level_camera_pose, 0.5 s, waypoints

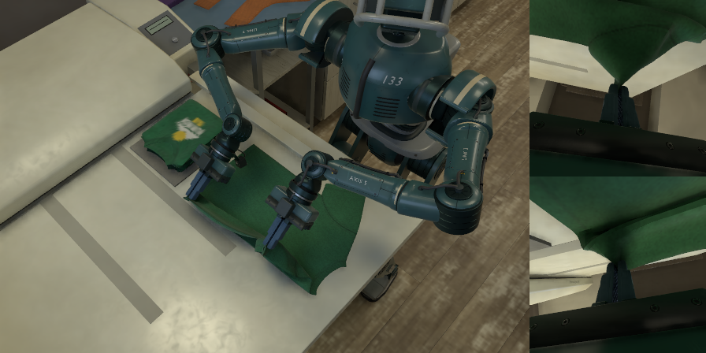R -237 1079 748, -59 57 -56, 69 1 -72, 3. L -33 1020 567, -53 65 -54, 72 0 -70, 3. Base. Camera 2040, -4 80 59, 100 5 0
R441770437441557444569501428003 L492755392447565446572500430003 B500500500

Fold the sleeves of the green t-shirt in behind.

R440769436441558444569501428001 L490754390447565446572500430000
